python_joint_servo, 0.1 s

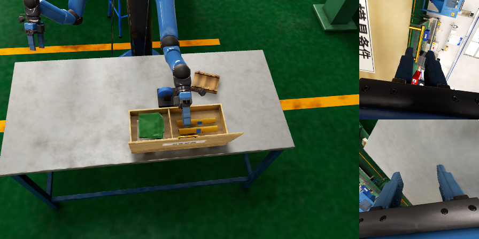R joints 22 20 126 25 -113 -97, 553 -313 1038, 59 18 -79, -81 4 -59, 61. L joints 26 53 70 3 -51 -92, 809 566 1183, 87 39 -31, 28 12 95, 23. Torso joints 636. Base. Camera 1420 626 2312, -48 -7 -88, -28 96 8
right.servo_j([0.382, 0.350, 2.197, 0.430, -1.966, -1.685])
right.gripper.move(0.061)
left.servo_j([0.458, 0.920, 1.229, 0.045, -0.893, -1.612])
left.gripper.move(0.023)
torso.move(0.636)
base.move(0.000, 0.000, 0.000)

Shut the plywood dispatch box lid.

left.servo_j([0.456, 0.954, 1.144, 0.051, -0.842, -1.618])
